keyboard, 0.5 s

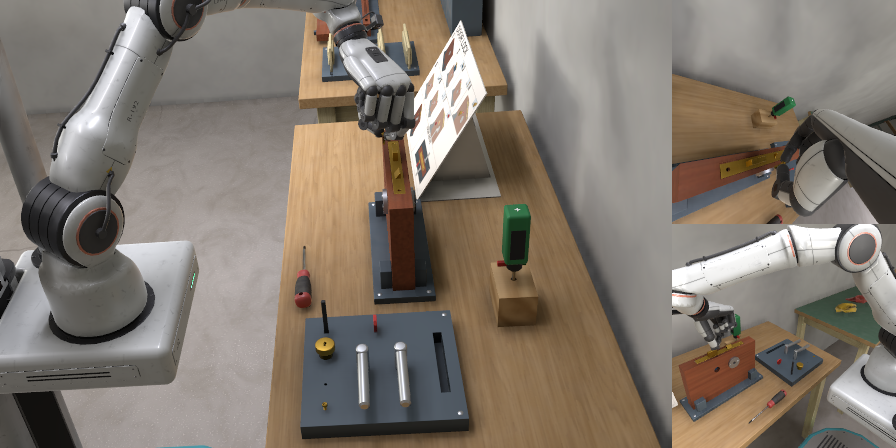R 33 757 1353, -12 97 -21, 70 -6 -71, 0, tips 25 52 154, 26 78 157, 9 62 94, -14 59 84, -30 57 76. Base. Camera 1021, -4 57 82, 100 8 0

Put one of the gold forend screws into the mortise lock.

> d17 f26 w59 k2 q15 l1
